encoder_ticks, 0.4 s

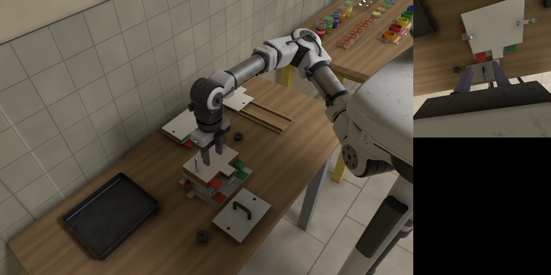R joints 25 105 -78 121 -71 93 -93, 548 247 189, 0 -1 -100, 19 -98 1, 44. Torso joints 665. Base. Camera 53 582 856, 60 -39 -70, -60 -80 -7
2327,3245,1162,3425,1243,3101,994,44,665,0,0,2048

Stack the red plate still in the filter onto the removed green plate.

2314,3241,1150,3437,1236,3088,1015,44,665,0,0,2048
